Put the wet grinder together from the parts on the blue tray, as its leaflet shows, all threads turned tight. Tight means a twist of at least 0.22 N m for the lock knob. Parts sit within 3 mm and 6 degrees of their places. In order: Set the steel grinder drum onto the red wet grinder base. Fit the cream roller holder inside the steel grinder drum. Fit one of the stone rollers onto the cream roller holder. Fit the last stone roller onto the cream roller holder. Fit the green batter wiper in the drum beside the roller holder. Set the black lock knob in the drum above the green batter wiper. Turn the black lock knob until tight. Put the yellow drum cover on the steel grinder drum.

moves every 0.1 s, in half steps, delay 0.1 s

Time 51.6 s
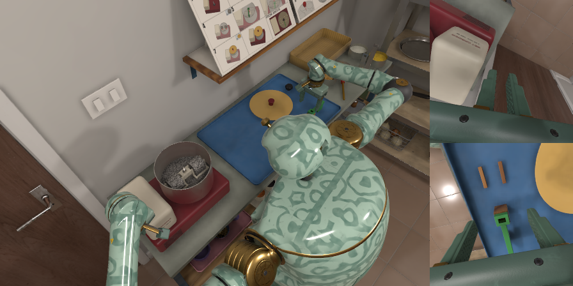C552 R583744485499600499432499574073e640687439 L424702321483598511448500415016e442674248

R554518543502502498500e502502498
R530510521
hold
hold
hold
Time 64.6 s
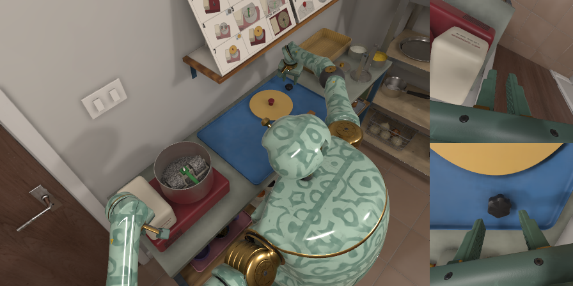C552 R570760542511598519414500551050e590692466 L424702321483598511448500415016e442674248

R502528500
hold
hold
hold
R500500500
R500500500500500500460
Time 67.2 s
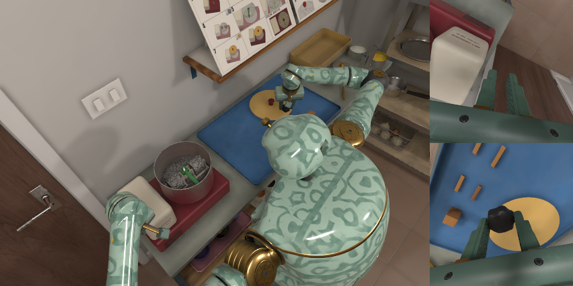C552 R551737474500598517400501496036e623687454 L424702321483598511448500414016e442674248

R408460406498472502500e412460543
R406460407498470502500
R406462407498470502500
R405458407498472502500
R406458405498472502500
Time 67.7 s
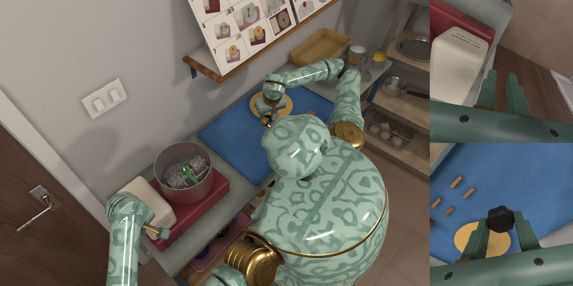C552 R528727449495599516405500470036e600677464 L424702321483598511448500414016e442674248

R406460405498470502500
R404460405500470502500
R404460405500470502500
R406458403500472502500
R406460405500472504500
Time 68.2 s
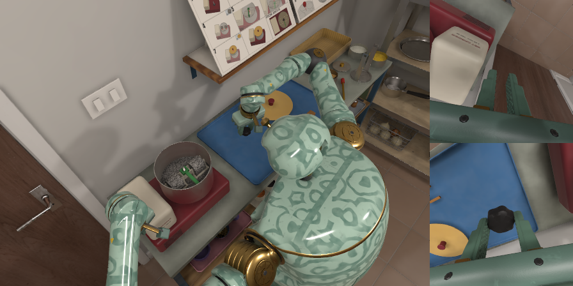C552 R504717425490598515415500447036e565667463 L424702321482598511448500414016e442674248

R401464411500470504500
R393470416500470504500
R383480429500470504500
R376490446502470504500
R371498458502470504500
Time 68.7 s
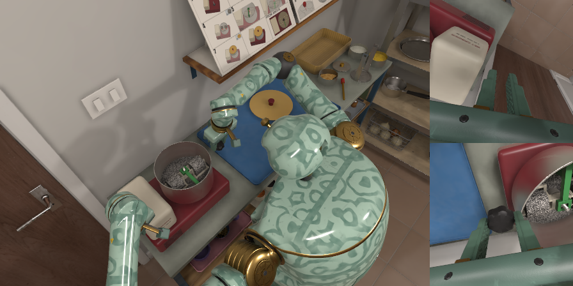C552 R477709403485598513432499427036e537659448 L424702321482598511448500414016e442674248

R372504464502472504500
R401518475502478504500
R438532484502486504500
R471528493
hold
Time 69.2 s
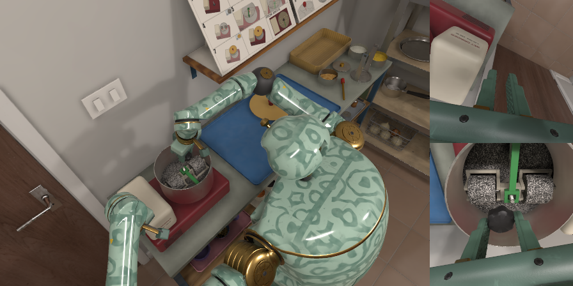C552 R450712395481597512448501414036e520661432 L424702321483598511448500414016e442674248

hold
hold
R493514487
R486526475e480524484
R488530479
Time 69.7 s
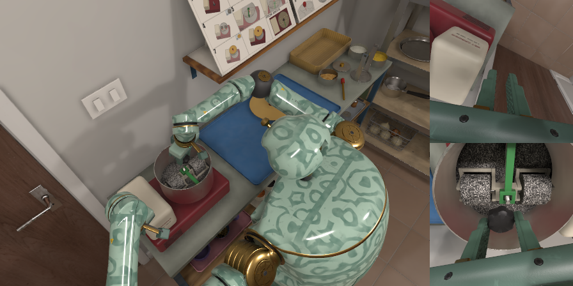C552 R449715394480597512449500414036e518663430 L424702321483598511448500414016e442674248

R495526492
R500522500
R502518502
R500512500
hold
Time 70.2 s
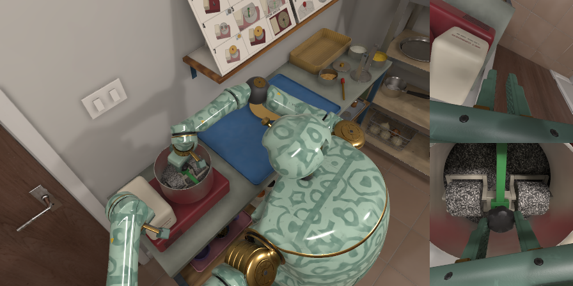C552 R447721391480597512449500414036e516667429 L424702321483598511448500415016e442673248

R500500498
hold
R500500498500500500514
hold
hold
hold
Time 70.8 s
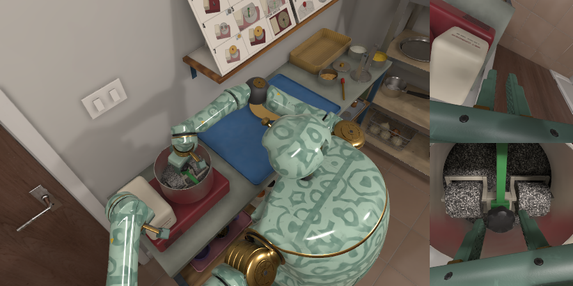C552 R447722391480597511449500414050e516668429 L424702321483598511448500415016e442673248

R502498500498500498500
R504502500493498489500
R504506498488498479500
R504508498486500475500
R504506498486500475500
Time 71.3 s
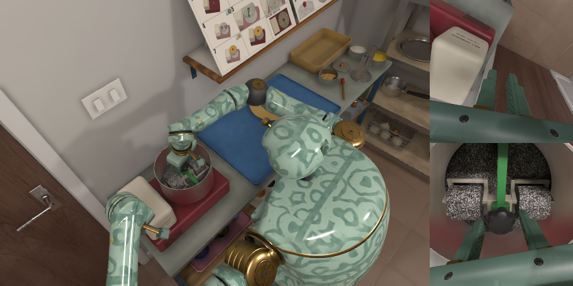C552 R447723391488599507450500414050e515668428 L424702321483598511448500414016e442673248

R504502498490500485500
hold
hold
hold
R500498502500550500460
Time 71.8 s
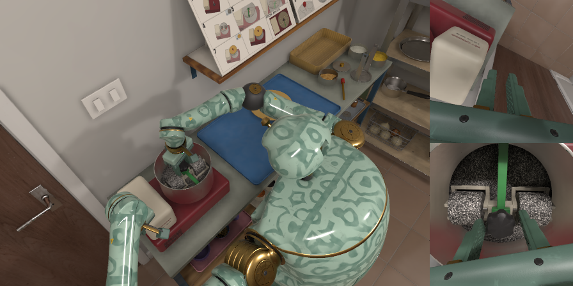C552 R448723391499600500450500414050e513669424 L424702321483598511448500415016e442673248

R502498502500598500460
R502498502498620500460
R502498500498622500490e496518504
R500498498500624502490
R500498498500622502490
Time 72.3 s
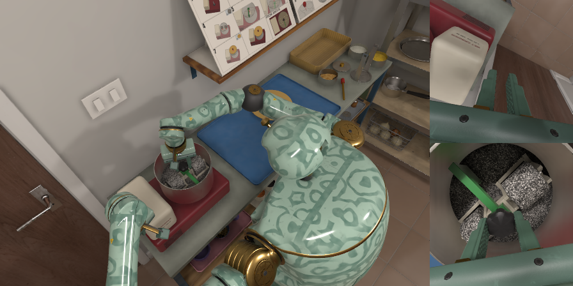C552 R448723391500600500401500486036e512672425 L424702321483598511448500414016e442674248

R500498498498622502500
R500498498498622502500e498520504
R500498500500622502500
R500498500500624502500
R500498500500622502500
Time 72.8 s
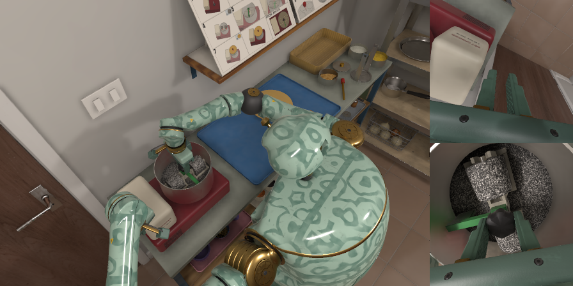C552 R448723391500600500444500583036e512676425 L424702321483598511448500415016e442674248

R500498500500622502500e496524500
R498498500500624502500
R498498500500624502500
R498498500500622502500
R500498500500622502500
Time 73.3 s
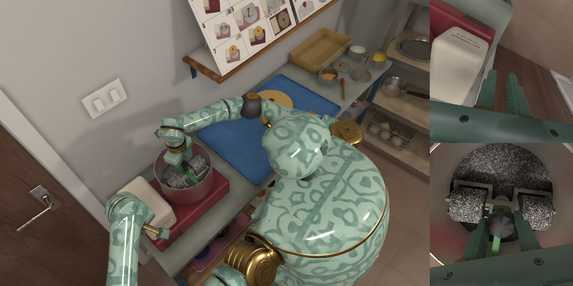C552 R448723391501600499551500586036e511681425 L424702321483598511448500414016e442674248

R500498500500622502500e500506502
R500498500500622502500
R500498500500622502500e500498500
R500498502500624502500
R500498502500624502500e498500500
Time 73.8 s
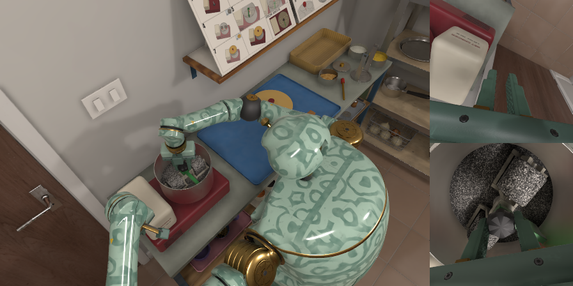C552 R448723391500600499600500493036e511683425 L424702321483598511448500415016e442674248

R500498502500624502500e500496502
R500498500500622502500
R500498500500614500500
R502498500500572500500
R502498500502528502500
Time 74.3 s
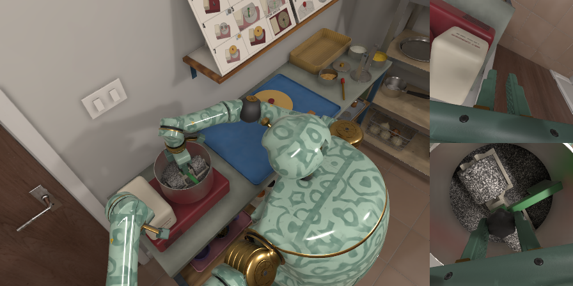C552 R448723391500600499542499409036e510685425 L424702321483598511448500415016e442673248

hold
hold
R502498500502450500514
R502498500502400500500
R500498500502380502500
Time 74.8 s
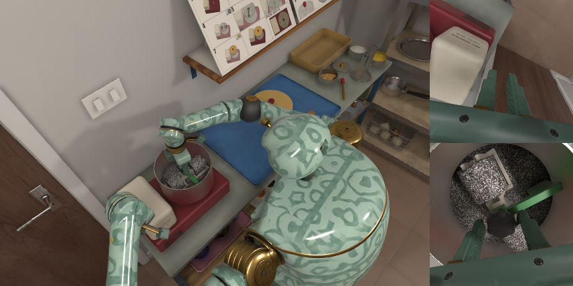C552 R448723391500600500558500419050e510684425 L424702321483598511448500415016e442674248

R500500500500378500500
R500498500500376500500
R502498500500376500500
R502498500502378500500
R502498500502378500500e502486500
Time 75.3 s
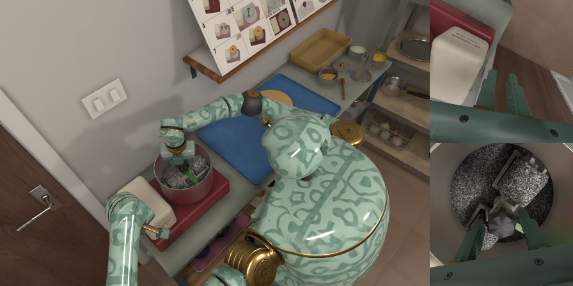C552 R448723391500600500599500517050e511678426 L424702321483598511448500415016e442674248

R500498500500378500500
R500498500500376500500
R502498502500378500500
R502498500500378500500
R500498500500378500500
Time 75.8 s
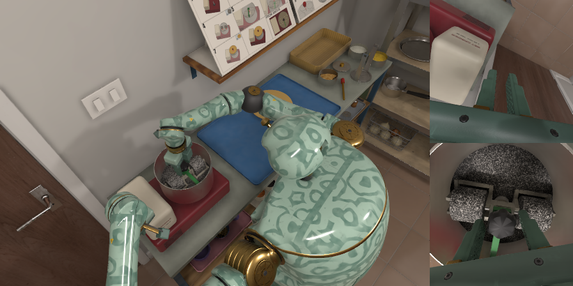C552 R448723391500600500528500596050e512673425 L424702321483598511448500415016e442674248

R500500500502378500500
R502500500502378500500
R502498498500378500500e502494500
R502498500500376500500
R500498500500378500500
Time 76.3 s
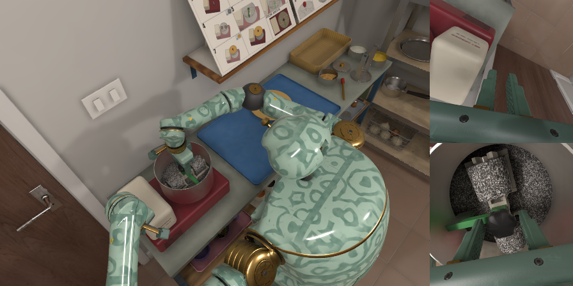C552 R448723391500600500426500567050e513670425 L424702321483598511448500415016e442674248

R500498500500376500500
R500498500500378500500
R500498500500378500500
R502500500502376500500
R502500498502376500500
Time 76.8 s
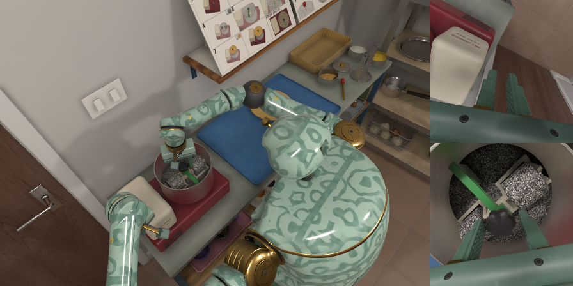C552 R448723391500600500407499463050e513667424 L424702321483598511448500415016e442673248

R502498500502384500500
R500498500500428500500e500500500
R500498500500472500500
hold
R502498500
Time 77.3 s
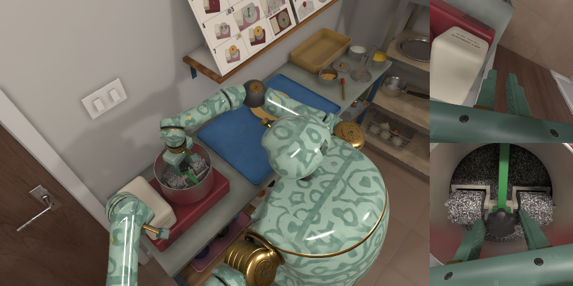C552 R448723391499600500450500413050e513666424 L424702321483598511448500415016e442674248

hold
R502500500500510500460
R500500500500550500460
R500500500498596500464
R500500500498618500500
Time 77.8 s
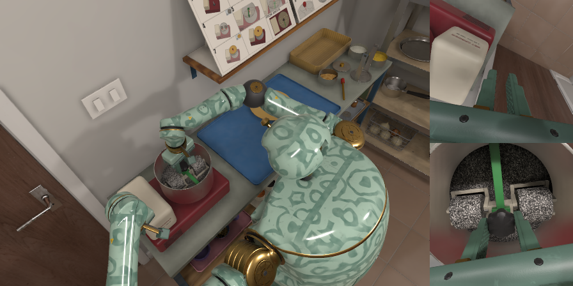C552 R448723391500600500431500427036e513666424 L424702321483598511448500415016e442674248

R500500500498624500500
R500500500498622500500e499518506
R500500500498624500500
R500500500498622502500
R500500500498624502500
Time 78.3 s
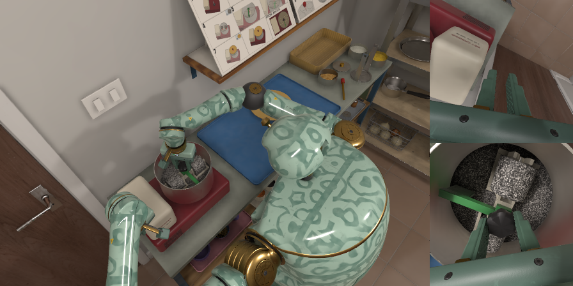C552 R448723391500600500405500530036e513668424 L424702321483598511448500415016e442673248

R500500500498622502500
R500500500498622502500
R500500500498622502500
R500500500498622502500
R500500500500624502500e499522506
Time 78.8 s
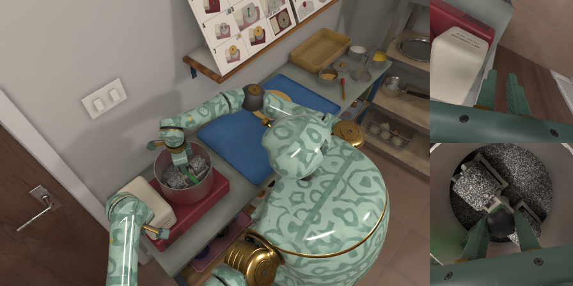C552 R448723391501600500485500599036e512671425 L424702321483598511448500415016e442674248

R500500500500624504500
R500500500500622504500
R500500500500622502500
R500500500500624502500
R500500500500622502500
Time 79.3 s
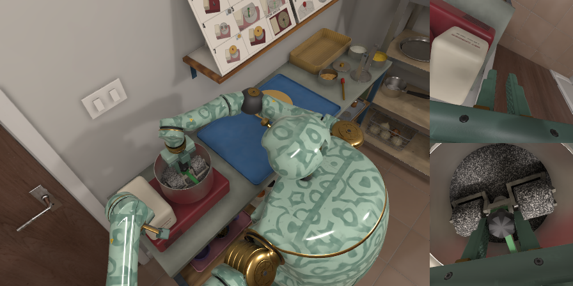C552 R448723391501600500583500556036e512675425 L424702321483598511448500415016e442674248

R500500500500622502500
R500500500500624502500e498526502
R500500500500624502500
R500500500500624502500
R500500500502624502500
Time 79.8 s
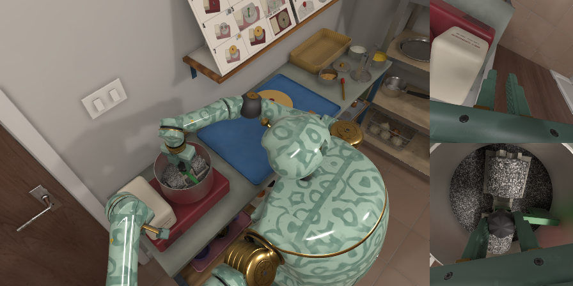C552 R448723391501600499586499449036e511680425 L424702321483598511448500415016e442674248

R500500500502614502500
R500500500502572502500
R500500500502528502500
hold
hold
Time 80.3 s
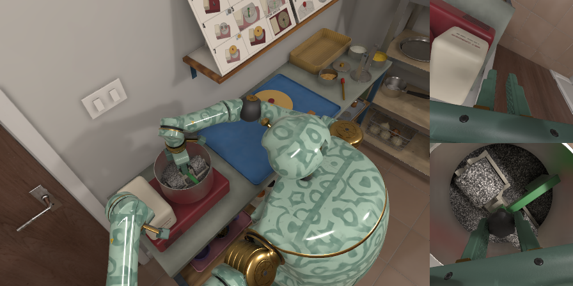C552 R448723391500600499537499407036e510684425 L424702321483598511448500415016e442674248

R500500500502450502514
R500500500502400502500
R500500500502378502500e502484502
R502498500502378500500
R502498500502378500500
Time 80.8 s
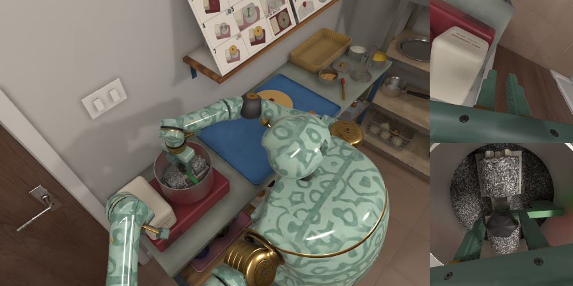C552 R448724391500600500588500452050e511681425 L424702321483598511448500415016e442674248

R500498500500378500500
R500498500500378500500
R502498500500378500500
R502498500502376500500
R502498500502378500500e502488500
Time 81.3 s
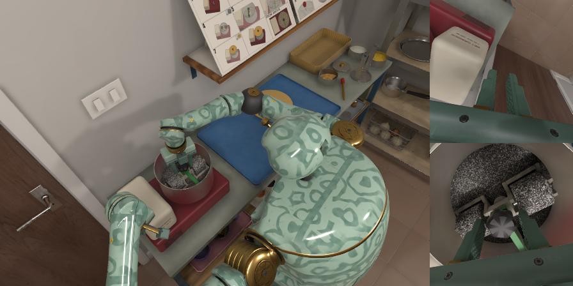C552 R448724391500600500582500558050e512676426 L424702321483598511448500415016e442674248

R500498500500378500500
R500498500500378500500
R500498500500378500500
R502500500500378500500
R502500500500378500500
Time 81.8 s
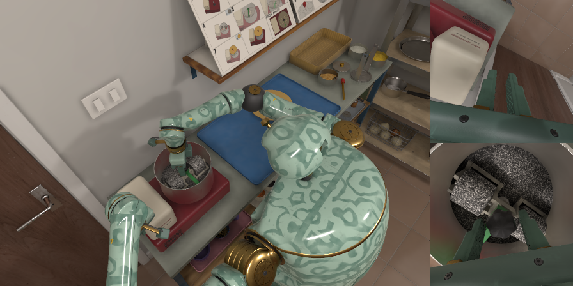C552 R448724391500600500484500599050e512672425 L424702321483598511448500415016e442674248

R502498500502378500500
R500498500502378500500
R500498498500378500500
R500498500500376500500e500498500
R502498500500376500500
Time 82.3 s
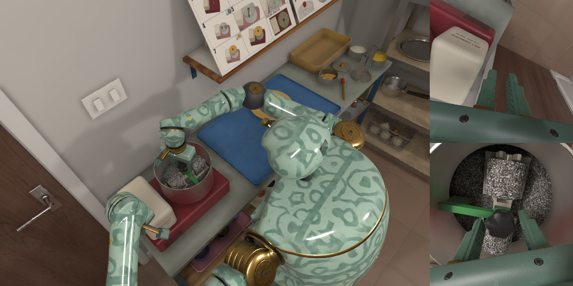C552 R448724391500600500404500528050e513668424 L424702321483598511448500415016e442674248

R502500500500378500500
R502498500502378500500
R502500500502378500500
R500500500500386500500
R500498500500428500500
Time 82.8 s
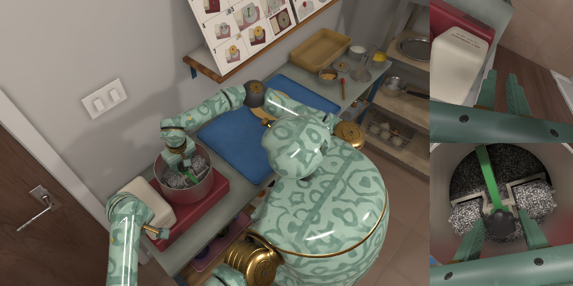C552 R448724391499600500432500426050e513666424 L424702321483598511448500415016e442674248

R500498500500472500500
hold
hold
R502500500500550500460
R502498500500600500460
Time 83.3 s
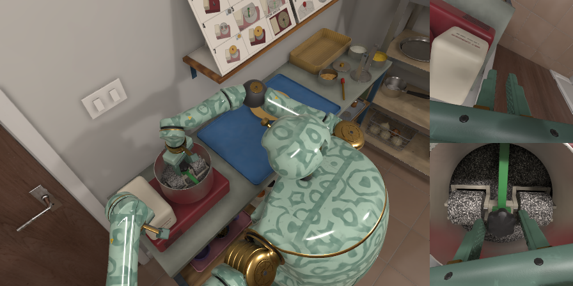C552 R448724391500600500447499415050e513666424 L424702321483598511448500415016e442674248

R502498500500622500460
R500498500500624500490e498512502
R500498500498624500490
R500498500498624502490
R500498500500624500500
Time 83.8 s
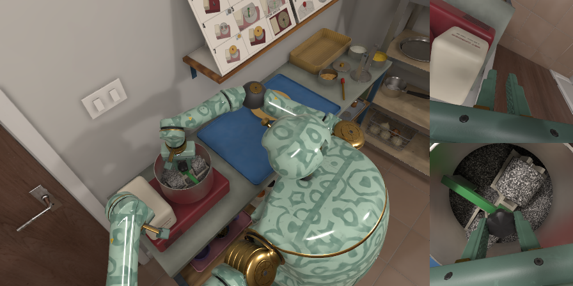C552 R448724391500600500400500508036e513668424 L424702321483598511448500415016e442674248

R500498500500624500500
R500498500498622502500
R500498500498622502500e497520506
R500498500500624502500
R500498500500624502500
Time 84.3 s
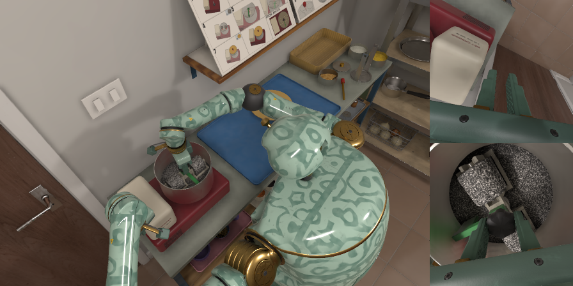C552 R448724391500600500464500593036e512671425 L424702321483598511448500415016e442674248

R500498500498624502500
R500498500498622502500
R500498500500622502500
R500498500498624502500
R500498500498622502500
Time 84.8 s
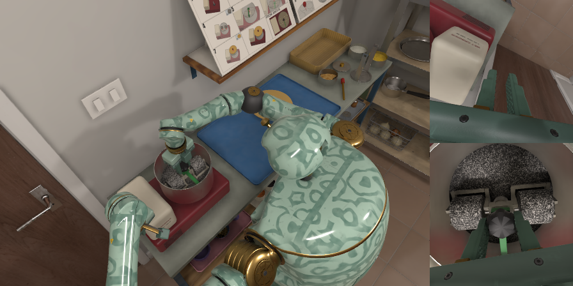C552 R448724391500600500569500573036e512674425 L424702321483598511448500415016e442674248

R500498500500622502500e498524502
R500498500500622502500
R500500500498622502500
R500500500498624502500
R500500500500622502500
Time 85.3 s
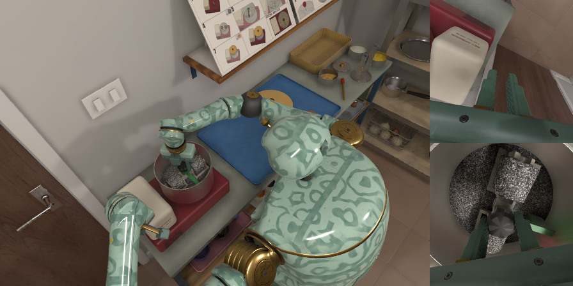C552 R448724391501600500595499470036e511679425 L424702321483598511448500415016e442674248

R500500500500622502500
R500500500500614502500
R500500500500574502500
hold
hold
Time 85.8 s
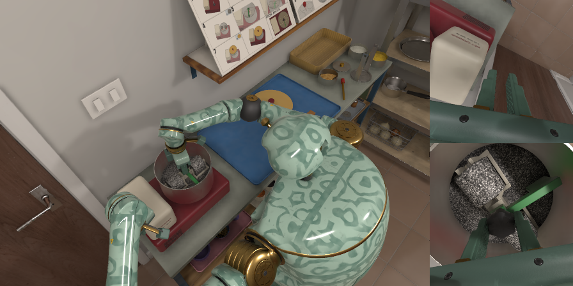C552 R448724391500600499537499407036e511684425 L424702321483598511448500415016e442674248

hold
R500500500502450502514
R500500500502400502500
R502498500500378500500e502484504
R502496500500378500500
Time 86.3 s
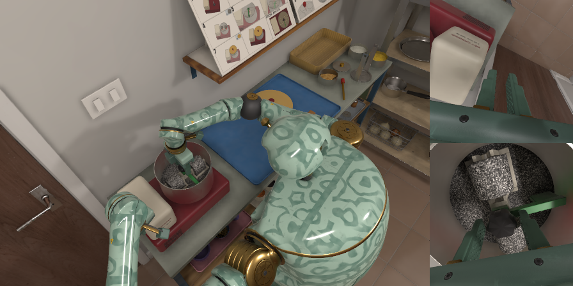C552 R448724391500600500574500433050e511682425 L424702321483598511448500415016e442674248

R502498500500378500500
R500498500502376500500
R500498500502376500500
R500498500500378500500
R502498500500378500500
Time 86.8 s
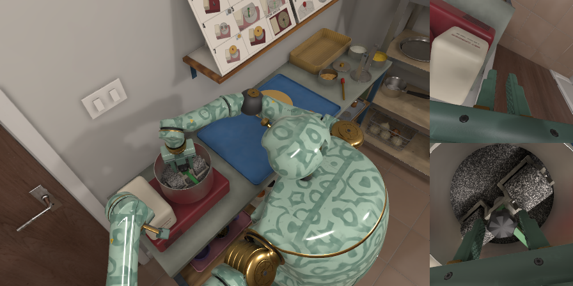C552 R448724391500600500593500538050e511677425 L424702321483598511448500415016e442674248

R502500500500378500500
R502498500500376500500e502490500
R500498500500376500500
R500498500500376500500
R500500500502378500500
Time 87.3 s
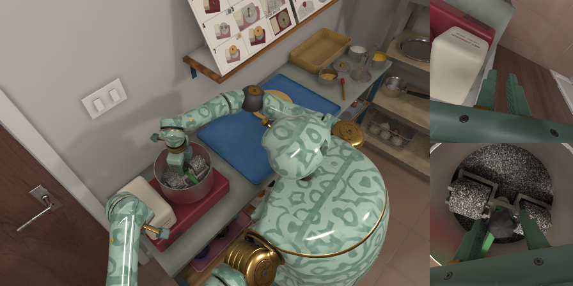C552 R448724391500600500506500600050e512673425 L424702321483598511448500415016e442674248

R502498500502378500500
R502498500500378500500
R502498500500378500500
R502500500500378500500
R500498498500376500500e500496498
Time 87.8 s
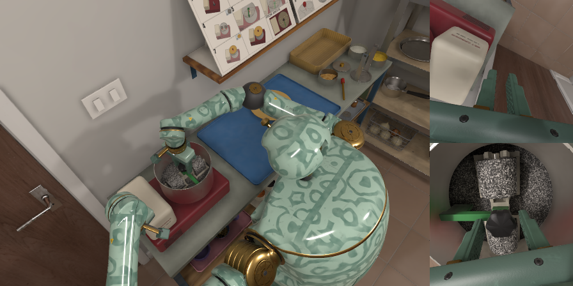C552 R448724391500600500413500549050e513669424 L424702321483598511448500415016e442674248

R500498500500378500500
R502500500500378500500
R502498500502378500500
R500498500502378500500
R500498500502386500500
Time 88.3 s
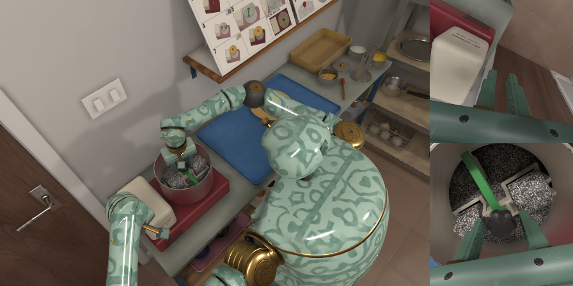C552 R448724391499600500418500443050e513667424 L424702321483598511448500415016e442674248

R500500500500428500500
R502500500500472500500
hold
R502498500500500500500
hold
R500498500500508500460
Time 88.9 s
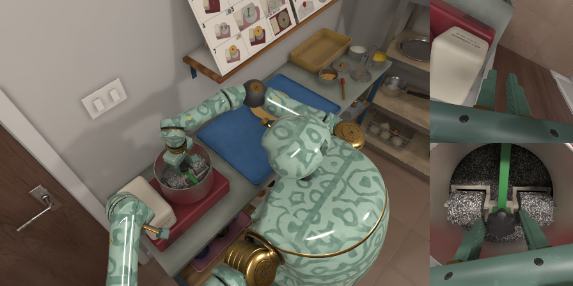C552 R448724391499600500450500413050e513665424 L424702321483598511448500415016e442674248

R500500500500550500460
R502500498500594500460
R502500498498618500490e499516506
R502500498498622500490
R502500498498624500490
